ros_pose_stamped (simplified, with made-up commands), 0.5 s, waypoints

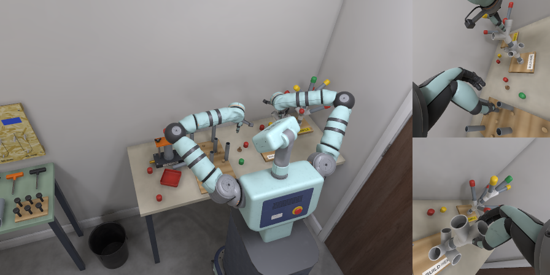R 486 -263 300, 5 -5 -100, 47 -88 6, 21, tips 7 23 104, 21 57 105, 5 56 104. L 424 20 340, 0 0 -100, -82 57 0, 41, tips 13 -12 105, 20 -66 105, 5 -66 105. Base. Camera -575 557 1417, 65 -24 -72, -31 -95 3
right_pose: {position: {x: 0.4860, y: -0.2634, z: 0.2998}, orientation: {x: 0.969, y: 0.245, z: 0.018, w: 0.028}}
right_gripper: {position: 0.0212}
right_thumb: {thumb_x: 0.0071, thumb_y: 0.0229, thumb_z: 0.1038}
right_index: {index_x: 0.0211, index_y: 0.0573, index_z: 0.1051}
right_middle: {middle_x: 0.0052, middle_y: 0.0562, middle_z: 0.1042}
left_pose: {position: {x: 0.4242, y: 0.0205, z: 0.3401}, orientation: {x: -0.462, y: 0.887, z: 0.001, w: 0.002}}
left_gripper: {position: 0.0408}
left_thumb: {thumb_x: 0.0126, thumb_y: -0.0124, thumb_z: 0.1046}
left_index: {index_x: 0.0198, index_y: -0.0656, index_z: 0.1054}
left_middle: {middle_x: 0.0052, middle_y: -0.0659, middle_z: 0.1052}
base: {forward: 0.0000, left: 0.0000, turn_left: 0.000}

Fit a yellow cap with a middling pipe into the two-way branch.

right_pose: {position: {x: 0.4864, y: -0.2635, z: 0.2816}, orientation: {x: 0.969, y: 0.244, z: 0.016, w: 0.026}}
right_gripper: {position: 0.0067}
right_thumb: {thumb_x: 0.0145, thumb_y: 0.0561, thumb_z: 0.0893}
right_index: {index_x: 0.0179, index_y: 0.0413, index_z: 0.0995}
right_middle: {middle_x: 0.0045, middle_y: 0.0393, middle_z: 0.0966}
left_pose: {position: {x: 0.4255, y: 0.0204, z: 0.3397}, orientation: {x: -0.462, y: 0.887, z: 0.002, w: 0.001}}
left_thumb: {thumb_x: 0.0124, thumb_y: -0.0125, thumb_z: 0.1046}
